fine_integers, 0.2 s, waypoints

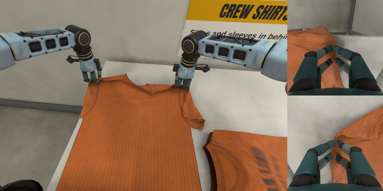R 570 -124 871, 1 0 -100, -100 0 -1, 0, tips 19 -7 130, 19 7 133, -19 2 131, -19 -12 130. L 570 292 872, 1 0 -100, 100 0 1, 0, tips 17 2 129, 19 -12 132, -19 -9 131, -19 6 129. Base. Head 6 52. Camera 130 8 1334, 62 6 -78, 10 -100 0
56957,-12425,87065,-22127,22164,-130,0,1908,-748,13020,1857,688,13292,-1857,242,13129,-1857,-1211,13048,56965,29216,87158,22184,22152,132,0,1744,237,12927,1857,-1201,13178,-1857,-876,13099,-1857,611,12926,0,0,0,999,8991

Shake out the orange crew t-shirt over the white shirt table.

58265,-12541,84993,-22213,22296,88,48,1839,2255,10987,1857,-3874,9105,-1857,-3843,9328,-1857,3003,9775,58372,29102,85061,22269,22233,-47,0,1837,-2446,10954,1857,3208,9536,-1857,3293,9634,-1857,-3280,9636,-27,-2,1,994,8953
